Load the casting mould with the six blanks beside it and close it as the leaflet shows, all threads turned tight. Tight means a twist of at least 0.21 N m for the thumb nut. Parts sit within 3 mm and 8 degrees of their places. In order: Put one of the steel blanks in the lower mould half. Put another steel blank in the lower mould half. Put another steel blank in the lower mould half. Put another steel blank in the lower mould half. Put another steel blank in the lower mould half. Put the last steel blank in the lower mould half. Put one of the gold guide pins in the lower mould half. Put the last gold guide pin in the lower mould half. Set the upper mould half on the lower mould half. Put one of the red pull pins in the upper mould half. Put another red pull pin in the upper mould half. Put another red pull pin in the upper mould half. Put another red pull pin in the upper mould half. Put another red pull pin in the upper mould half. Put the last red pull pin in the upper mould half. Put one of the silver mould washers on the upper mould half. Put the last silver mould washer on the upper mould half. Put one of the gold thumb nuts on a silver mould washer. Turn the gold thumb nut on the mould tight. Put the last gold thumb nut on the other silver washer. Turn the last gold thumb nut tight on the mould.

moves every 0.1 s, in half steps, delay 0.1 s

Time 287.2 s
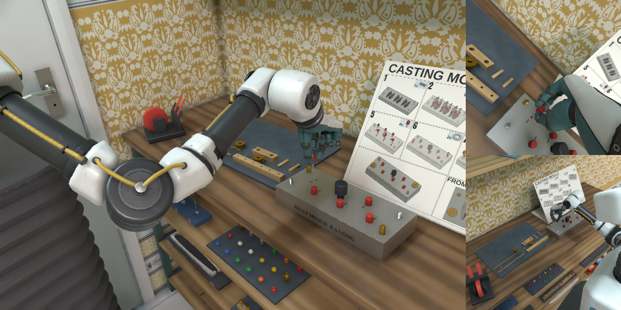C529 R536608430498600505562497578007t515535625i524556626m507557625r490541560l479540555e458578364

hold
hold
R496498501
hold
hold
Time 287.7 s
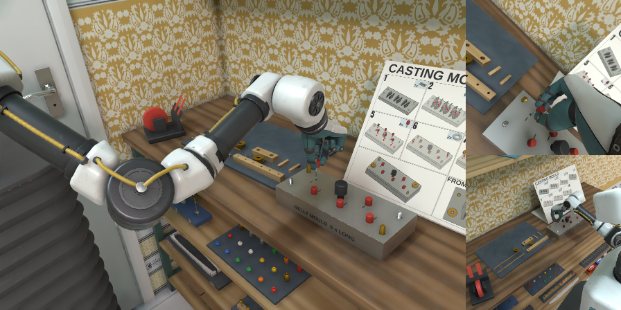C529 R537611429498600506563497578007t515535625i524556626m507557625r490541560l479540555e457579365

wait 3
R496498501501500498500
R494504500500500494500
R492506500500500492500
R494506500502500494500
R496504501501500496500
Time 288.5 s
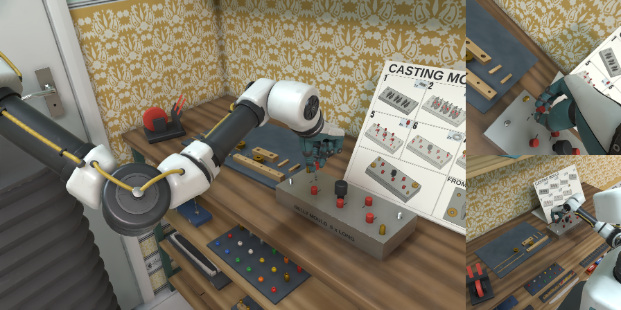C529 R536612429502600506563494578007t515535625i524556626m507557625r490541560l479540555e456580363

R496504501
R498502501
R498502499
R498502499
R498502499
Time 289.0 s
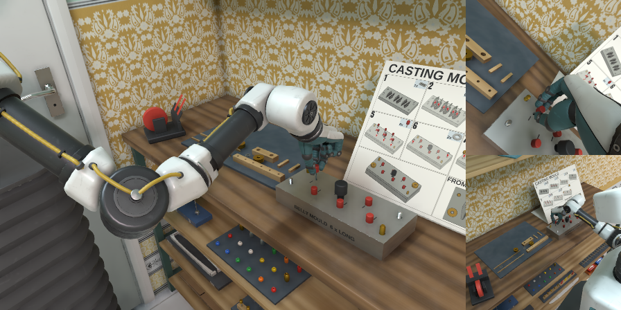C529 R536614429503600506562494578007t515535625i524556626m507557625r490541560l479540555e455581363

R498504501
R496506501
R496506499
R498506499
R498506499
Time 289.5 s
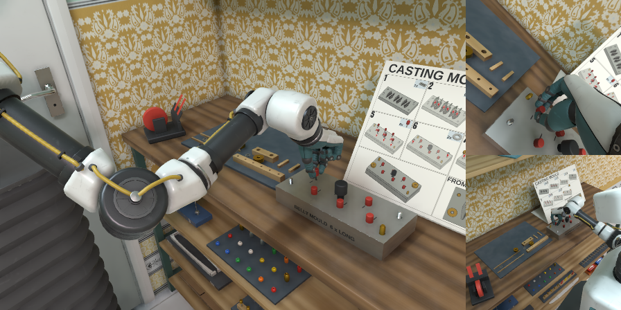C529 R536616429503600506562494578007t515535625i524556626m507557625r490541560l479540555e455582363

R498506501
R496506501
R498502501
hold
hold
